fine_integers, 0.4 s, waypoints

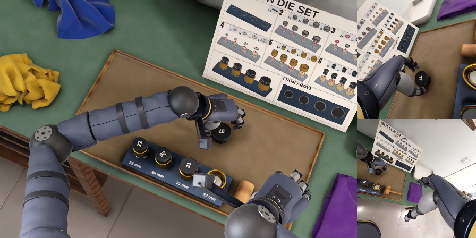R 433 5 396, 0 0 -100, 100 0 0, 96, tips 15 -12 123, 21 106 124, 4 106 125, -13 107 122, -28 104 102. L 623 230 62, 0 0 -100, -87 50 0, 58, tips 15 -10 125, 24 -83 126, 6 -83 125, -10 -41 66, -21 -39 60. Camera 147 -38 1321, 31 27 -91, 65 -76 0
43297,499,39630,-22214,-22215,9,9600,1493,-1202,12307,2112,10564,12424,394,10632,12533,-1255,10667,12163,-2816,10435,10224,62274,22987,6174,15694,-27193,-41,5802,1492,-1005,12459,2414,-8312,12557,631,-8302,12549,-971,-4059,6606,-2139,-3890,5975

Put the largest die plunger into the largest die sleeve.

43304,490,39630,-22211,-22218,10,9600,1492,-1200,12307,2112,10562,12425,393,10631,12533,-1256,10666,12164,-2816,10434,10224,62230,22944,4484,15690,-27190,-47,4458,1498,-1630,12459,2414,-7525,12558,620,-7482,12550,-973,-4064,6611,-2137,-3888,5964
